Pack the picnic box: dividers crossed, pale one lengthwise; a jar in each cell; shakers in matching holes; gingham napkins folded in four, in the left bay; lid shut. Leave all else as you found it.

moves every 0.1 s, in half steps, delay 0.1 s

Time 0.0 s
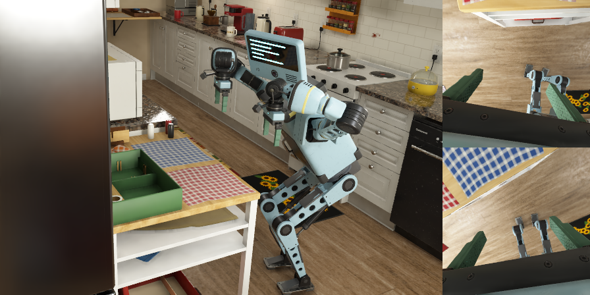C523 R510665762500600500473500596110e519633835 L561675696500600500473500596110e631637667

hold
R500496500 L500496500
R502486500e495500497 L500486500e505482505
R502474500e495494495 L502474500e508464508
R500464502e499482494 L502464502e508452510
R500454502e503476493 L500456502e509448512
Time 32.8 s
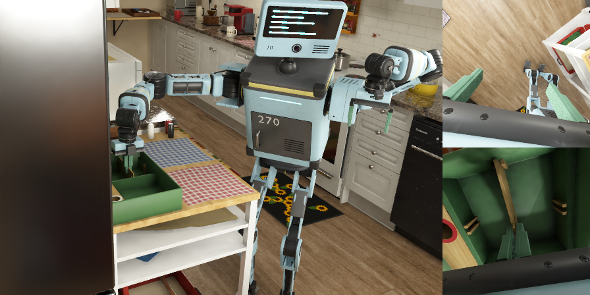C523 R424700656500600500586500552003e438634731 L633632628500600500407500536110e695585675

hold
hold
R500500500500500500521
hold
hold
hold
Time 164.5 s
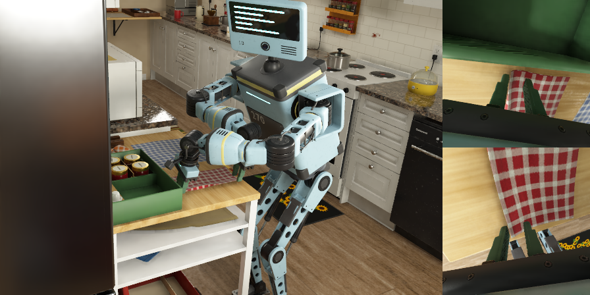C523 R529708673487597522450475583026e485647718 L475708639482596519452474584026e558649605

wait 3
R500492500498502498500 L500494498498502500500
R500482500495504497503 L502484498496504499503
R498466502493504495500 L503466497493508497500
R495456505489508494503 L507456496491512496500
R484458512488514492500 L512458499489516496500
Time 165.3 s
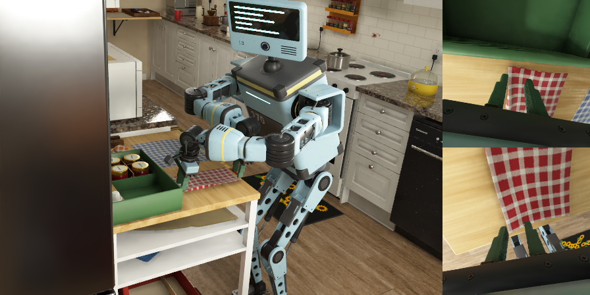C523 R529703673490598518452480585031e483646720 L475703638483597516456478587029e557647605

R473468518490520490500 L517470504489522498504e503474495
R473482518492526492500 L517482504490528502500e507480494
R479492515494530493504 L515490503493532504500
R480496513494532493500 L513494503493532506500
R477496515494532493500 L513496505493532506504
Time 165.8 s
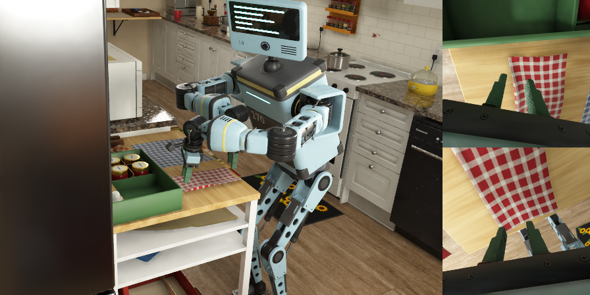C523 R523696677500599510472490595035e473644729 L480697639485598511479486597033e558641604

R473496518496532493500 L516494507493532506500
R472498521496532493505 L516496507493532504500
R469498519496532493500 L518498506493532504500
R469498519494530493500 L518498508493532506504
R473498516494530493500 L516498509493532506500
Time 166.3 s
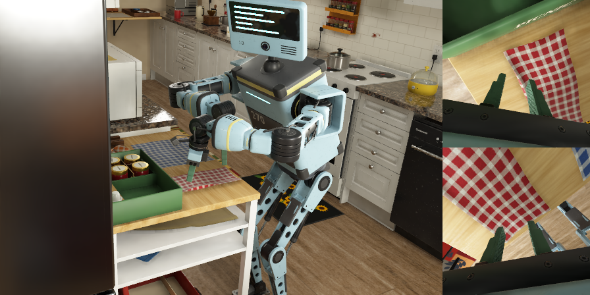C523 R515696682509599504502496600040e465647741 L484696641484598509510493599041e561641602

R474498514496532493504 L516500509493530506500e511492494
R474500510496532493500 L518500508495530505500
R475502508494532493500 L518500508495532505503
R473500506495532495500 L517502511495532503500
R470502504497532495500 L519504514498530502500
